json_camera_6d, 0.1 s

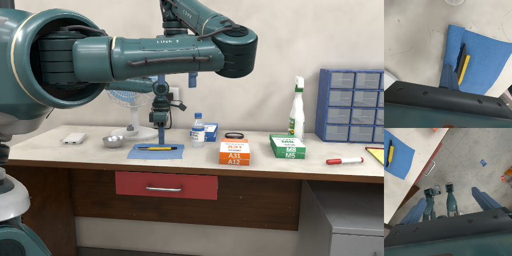R -43 -125 899, 0 98 22, 72 15 -67, 110. L -119 52 1307, 0 98 21, -1 21 -98, 0. Base. Camera 469, 1 -98 -22
{"right": {"position": [-0.043, -0.125, 0.899], "rotation": [0.690, -0.156, 0.707, 0.724, 0.154, -0.672], "gripper": 0.110}, "left": {"position": [-0.119, 0.052, 1.307], "rotation": [1.000, 0.007, -0.008, -0.009, 0.214, -0.977], "gripper": 0.000}, "base": [0.000, 0.000, 0.000]}

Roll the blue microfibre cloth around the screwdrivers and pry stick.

{"right": {"position": [-0.042, -0.125, 0.900], "rotation": [0.690, -0.154, 0.707, 0.724, 0.154, -0.673], "gripper": 0.110}, "left": {"position": [-0.119, 0.052, 1.319], "rotation": [1.000, 0.007, -0.008, -0.010, 0.213, -0.977], "gripper": 0.000}, "base": [0.000, 0.000, 0.000]}
